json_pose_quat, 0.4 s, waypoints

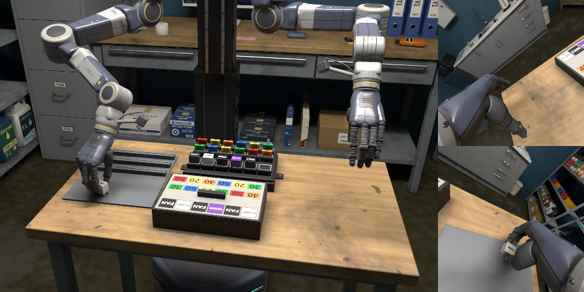R 587 -179 921, 0 0 -100, 96 -29 0, 19, tips 15 30 124, 24 64 125, 7 64 125, -10 40 64, -21 39 57. L 548 455 1071, 0 -1 -100, -100 -1 0, 96, tips 15 12 123, 21 -106 124, 4 -106 125, -13 -107 122, -28 -104 102. Base. Camera 1526 317 1566, -87 -16 -46, -19 98 0
{"right": {"position": [0.587, -0.179, 0.921], "rotation": [0.000, -0.802, -0.597, -0.002], "gripper": 0.019, "thumb": [0.015, 0.030, 0.124], "index": [0.024, 0.064, 0.125], "middle": [0.007, 0.064, 0.125], "ring": [-0.010, 0.040, 0.064], "little": [-0.021, 0.039, 0.057]}, "left": {"position": [0.548, 0.455, 1.071], "rotation": [0.004, 0.712, -0.702, 0.001], "gripper": 0.096, "thumb": [0.015, 0.012, 0.123], "index": [0.021, -0.106, 0.124], "middle": [0.004, -0.106, 0.125], "ring": [-0.013, -0.107, 0.122], "little": [-0.028, -0.104, 0.102]}, "base": [0.000, 0.000, 0.000]}

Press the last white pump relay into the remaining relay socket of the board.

{"right": {"position": [0.586, -0.178, 0.945], "gripper": 0.004, "thumb": [0.017, 0.053, 0.116], "index": [0.022, 0.052, 0.121], "middle": [0.006, 0.052, 0.120], "ring": [-0.010, 0.040, 0.059], "little": [-0.021, 0.039, 0.054]}}
